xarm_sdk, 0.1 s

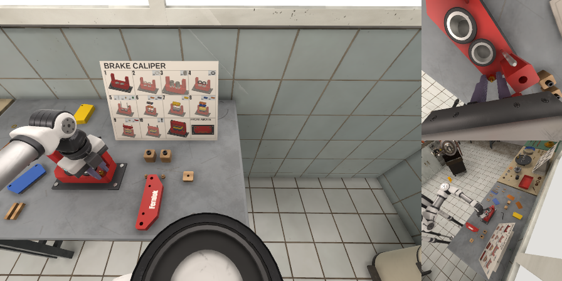R 552 334 77, 0 -1 -100, 88 -47 0, 21. Base. Head -3 52. Camera 245 -4 610, 62 -3 -79, -5 -100 0
arm.set_servo_cartesian([552.2, 333.9, 76.7, 179.8, 0.2, 61.8])
arm.set_gripper_position(161)
base.move(0.0, 0.0, 0.0)
head.move(-2.9, 51.9)

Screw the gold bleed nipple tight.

arm.set_servo_cartesian([552.1, 333.9, 76.6, 180.1, 0.3, 92.8])
base.move(0.0, 0.2, 0.0)
